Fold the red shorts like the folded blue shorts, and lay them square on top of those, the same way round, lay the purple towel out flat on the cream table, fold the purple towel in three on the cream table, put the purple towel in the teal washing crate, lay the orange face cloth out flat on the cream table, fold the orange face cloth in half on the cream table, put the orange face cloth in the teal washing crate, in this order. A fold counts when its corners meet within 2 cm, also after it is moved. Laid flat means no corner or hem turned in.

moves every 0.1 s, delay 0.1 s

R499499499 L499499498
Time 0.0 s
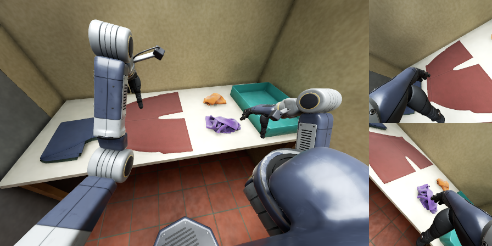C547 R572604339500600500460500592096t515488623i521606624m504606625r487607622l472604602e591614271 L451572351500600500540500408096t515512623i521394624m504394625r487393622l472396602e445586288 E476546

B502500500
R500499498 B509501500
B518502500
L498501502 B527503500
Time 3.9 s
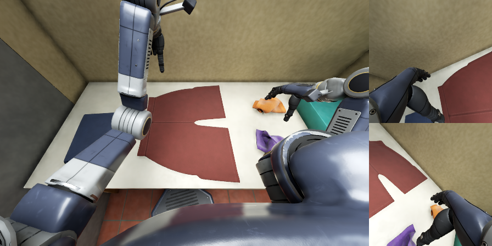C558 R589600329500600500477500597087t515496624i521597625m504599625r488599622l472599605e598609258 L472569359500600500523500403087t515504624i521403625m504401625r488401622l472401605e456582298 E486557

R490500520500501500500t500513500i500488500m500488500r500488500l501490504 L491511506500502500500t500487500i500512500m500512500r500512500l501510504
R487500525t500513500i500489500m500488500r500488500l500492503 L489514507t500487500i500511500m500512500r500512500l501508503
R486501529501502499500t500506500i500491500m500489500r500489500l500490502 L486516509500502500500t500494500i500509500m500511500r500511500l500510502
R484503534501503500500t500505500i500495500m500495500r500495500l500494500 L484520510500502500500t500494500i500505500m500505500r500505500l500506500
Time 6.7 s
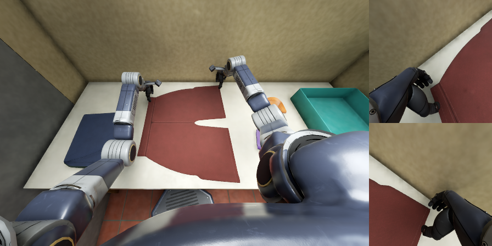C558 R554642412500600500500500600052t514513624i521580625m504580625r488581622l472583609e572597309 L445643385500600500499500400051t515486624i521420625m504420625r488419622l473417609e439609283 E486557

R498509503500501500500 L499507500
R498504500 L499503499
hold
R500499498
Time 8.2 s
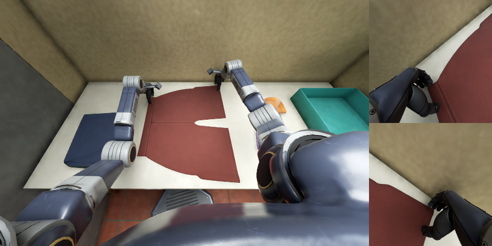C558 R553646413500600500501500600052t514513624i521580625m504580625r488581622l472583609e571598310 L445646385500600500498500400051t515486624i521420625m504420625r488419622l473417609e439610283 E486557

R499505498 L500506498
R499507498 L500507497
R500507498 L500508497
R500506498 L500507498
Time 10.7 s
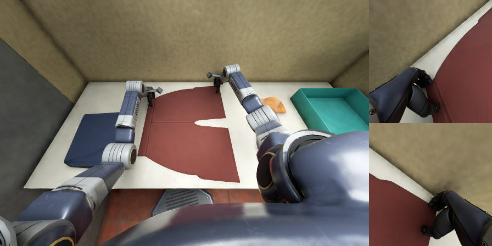C558 R553651413500600500501500600051t515514625i521580625m504580625r488581622l472583609e569599310 L445651385500600500498500400052t515487624i521420625m504420625r488419622l473417609e439611282 E486557

R500502495i500495500m500495500r500495500 L500503495r500505500l500505500
R500502495t501505500i500495500m500495500r500495500l500495500 L499503495t500496500i500505500m500505500r500505500l500505500
R500502496t500505500m500495500r500495500l500495500 L499503495t500496500m500505500r500505500l500505500
R500502496i500495500m500495500r500495500l500495500 L499503495i500505500r500505500l500505500
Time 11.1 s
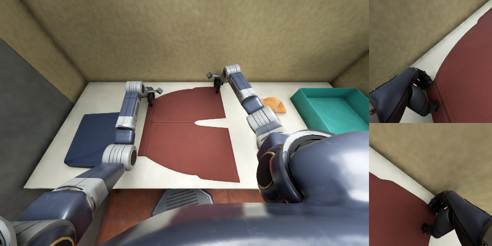C558 R553651412500600500501500600041t515518625i521574625m504574625r488574622l472576609e570600309 L445651384500600501498501400042t515482624i521425625m504425625r488426622l472425609e439612281 E486557

R500502495t500505500i500495500m500495500r500495500l500495500 L499503495t500497500i500505500m500504500r500505500l500505500
R499502495t500505500i500495500m500495500r500495500l500495500 L499503495t500497500m500504500r500505500l500505500
R499502495t500505500i500495500m500495500r500495500l500495500 L499503495t500497501i500505500m500504500r500505500l500505500
R500502496t500505500i500495500m500495500r500495500l500495500 L499503495i500505500m500504501r500505500l500505500
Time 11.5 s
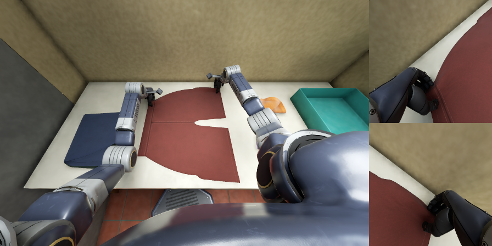C558 R553651410500600500501500600030t514523625i521568625m504567625r488568622l472569609e571601308 L445651383500600501498501400033t515478624i521429625m504430625r488432622l472432609e439613280 E486557

R500502496t500505500i500495500m500495500r500495500l500495500 L499503495t500497501i500505500m500504501r500505500l500505500
R500502495t500506500i500495500m500495500r500495500l500494500 L499503495t501496500i500506500m500505500r500505500l500505500
R500502495t500506500i500495500m500495500r500495500l500494500 L499503495t501495500i500506500m500506500r500505500l500505500
R500502496t500506500i500495500m500495500r500495500l500494500 L499503495t501495500i500506500m500505500r500505500l500505500
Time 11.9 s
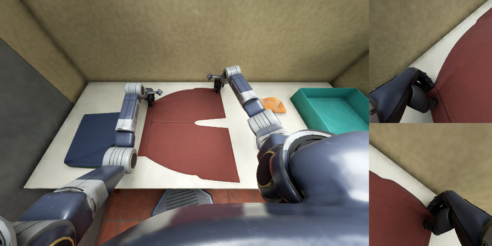C558 R553651409500600500501500600019t515528625i521563626m504561625r488562622l472563609e572602306 L445651382500600501498501400023t515473624i521434626m504435625r488438622l472438609e439614279 E486557

R500502496t500506500i500494500m500495500r500495500l500494500 L499503495t500496500i500507499m500505500r500505500l500505500
R500502496t500507500i500494500m500495500r500494500l501494500 L499503495t500496500i500507499m500505500r500505500l500505500
R500502496t500507500i500493500m500495500r500494500l501494500 L499503495t500495500i500507500m500505500r500505500l500505500
R500502495t500508499i500493499m500494500r500494500l500494500 Lm500505500r500505500l501505500
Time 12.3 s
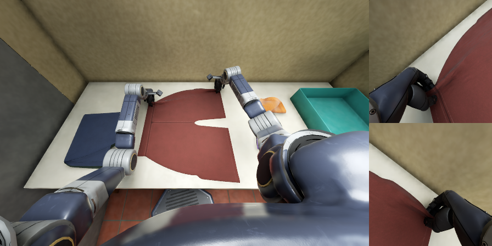C558 R553651408500600500501500600009t515533625i521557626m504556626r488555622l472555609e572603306 L445651380500600500498500400011t514467624i521440626m504442625r488444622l472444609e439615278 E486557

Rt500504499i500491499m500494500r500494500l500494500 L498503496t501496500i500506500m500505500r500505500l501505500
Ri500491498m500493499r500494499 Lt501495500i500508499m500505500r500506500l500505500
Rt499505499m500495499 Lt500494500i500508499m500506500r500505500
Rt500520494i499491496m500496497 Lt500493499m500506499l500502500
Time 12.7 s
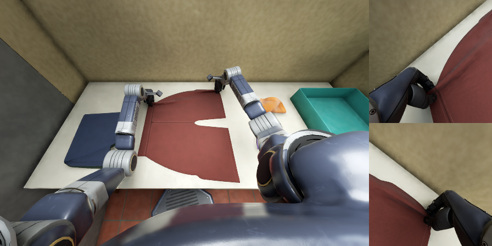C558 R553651407500600500501500600003t516534626i522552626m504550626r487548622l472549610e572603305 L445651380500600501498501400005t515465625i522445627m504446626r488451622l472450609e439616277 E486557

Rt502535485i498484492m501492495 Lt500496499i499505499m500503499
Rt504544476i497478488m501489493 Lt502480493i498513495m500507496
Rt505542477 Lt504466485i498520491m501510494
Ri500476489 Lt506456477i497526488m501513493
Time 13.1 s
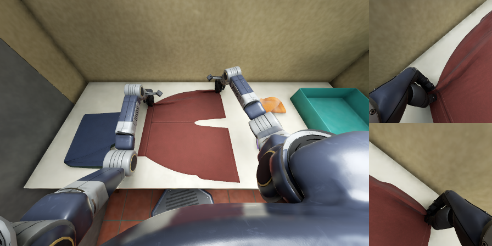C558 R552651407500600500501500600000t516538625i520553626m503551626r487547621l472548609e572603305 L445651380500600501498501400003t514465625i521447626m504447626r488453622l472451609e439616277 E486557

hold
hold
Ri498475488m503488494
hold
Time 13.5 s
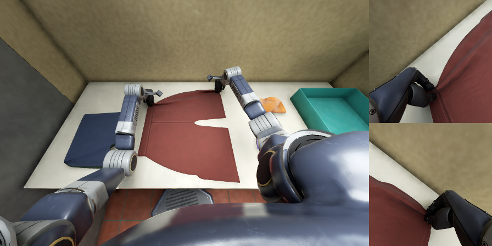C558 R552651407500600500501500600000t516538625i521553626m503551625r487547621l472548609e572603305 L445651380500600500498500400001t514464625i522448626m505447626r488453622l472451609e439616277 E486557

R500499497t504541477 L499502497
R500496495 L499500496
R500492496 L499497497
R500488497e504495502 L498495497
